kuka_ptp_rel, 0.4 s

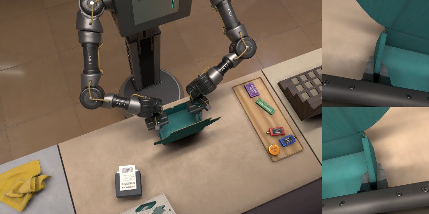R joints 51 25 -82 92 -59 -56 -44, 534 -149 883, 44 0 -90, -1 -100 0, 9. L joints 61 13 -96 87 -61 -52 -28, 536 76 893, 45 0 -89, -1 -100 0, 9. Torso joints 911. Base. Camera 932 -322 2251, -36 16 -92, 39 92 1

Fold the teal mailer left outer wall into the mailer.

R: PTP_REL {A1 0.04, A2 -0.04, A3 -0.01, A4 -0.24, A5 0.14, A6 0.17, A7 -0.20}
R: GRIP(0.3)
L: PTP_REL {A1 -0.86, A2 -0.06, A3 -1.45, A4 -1.95, A5 4.44, A6 0.42, A7 -3.31}
L: GRIP(8.8)
